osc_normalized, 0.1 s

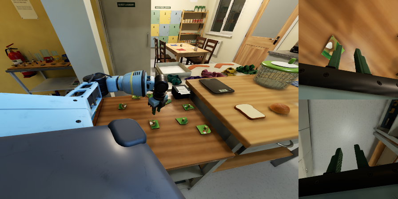R 385 -365 241, 0 0 -100, 0 100 0, 30. L 458 419 68, -1 10 -99, 100 8 0, 30. Base. Head 56 38. Camera 166 71 515, 45 65 -61, 83 -56 0

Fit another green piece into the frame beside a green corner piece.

[0.000, 0.000, 0.000, 0.000, 0.000, 0.000, 0.46, 0.103, -0.127, 0.003, 0.010, -0.007, -0.263, 0.45, 0.000, 0.000, 0.000, 0.000, 0.000]
